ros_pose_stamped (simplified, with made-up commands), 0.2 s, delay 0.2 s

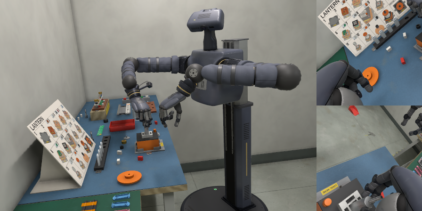R 460 31 120, 1 -1 -100, -11 99 -1, 12, tips 14 34 123, 24 61 125, 6 60 124, -10 41 57, -21 41 52. L 450 291 191, 0 0 -100, -91 42 -1, 15, tips 15 -26 125, 15 -68 125, 6 -43 74, -10 -40 66, -21 -39 60. Base. Camera 904 1241 555, -38 -89 -26, -91 41 -9
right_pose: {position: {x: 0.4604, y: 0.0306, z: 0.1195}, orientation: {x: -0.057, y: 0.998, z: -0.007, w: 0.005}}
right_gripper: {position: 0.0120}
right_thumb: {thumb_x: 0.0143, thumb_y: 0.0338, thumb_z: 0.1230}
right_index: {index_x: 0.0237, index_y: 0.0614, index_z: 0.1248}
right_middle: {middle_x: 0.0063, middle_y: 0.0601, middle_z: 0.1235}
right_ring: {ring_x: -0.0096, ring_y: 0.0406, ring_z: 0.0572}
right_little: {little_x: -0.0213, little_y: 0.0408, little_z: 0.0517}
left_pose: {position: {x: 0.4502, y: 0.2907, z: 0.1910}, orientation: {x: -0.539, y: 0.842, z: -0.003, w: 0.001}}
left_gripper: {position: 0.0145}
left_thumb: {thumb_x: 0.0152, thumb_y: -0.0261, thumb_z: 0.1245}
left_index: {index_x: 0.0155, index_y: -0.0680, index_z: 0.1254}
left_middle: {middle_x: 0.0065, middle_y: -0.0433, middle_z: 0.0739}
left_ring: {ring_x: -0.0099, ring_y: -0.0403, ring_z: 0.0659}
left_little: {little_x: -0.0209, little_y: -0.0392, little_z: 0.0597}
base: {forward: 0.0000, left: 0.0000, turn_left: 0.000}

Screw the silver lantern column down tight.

right_pose: {position: {x: 0.4586, y: 0.0312, z: 0.1196}, orientation: {x: 0.202, y: 0.979, z: -0.004, w: 0.003}}
right_gripper: {position: 0.0000}
right_thumb: {thumb_x: 0.0171, thumb_y: 0.0469, thumb_z: 0.1189}
right_index: {index_x: 0.0226, index_y: 0.0537, index_z: 0.1229}
right_middle: {middle_x: 0.0062, middle_y: 0.0555, middle_z: 0.1218}
right_ring: {ring_x: -0.0105, ring_y: 0.0421, ring_z: 0.0558}
right_little: {little_x: -0.0211, little_y: 0.0416, little_z: 0.0509}
left_pose: {position: {x: 0.4503, y: 0.2912, z: 0.1912}, orientation: {x: -0.539, y: 0.842, z: -0.004, w: 0.001}}
left_gripper: {position: 0.0143}
left_thumb: {thumb_x: 0.0152, thumb_y: -0.0261, thumb_z: 0.1243}
left_index: {index_x: 0.0153, index_y: -0.0670, index_z: 0.1254}
left_middle: {middle_x: 0.0064, middle_y: -0.0434, middle_z: 0.0738}
left_ring: {ring_x: -0.0099, ring_y: -0.0407, ring_z: 0.0654}
left_little: {little_x: -0.0207, little_y: -0.0392, little_z: 0.0598}
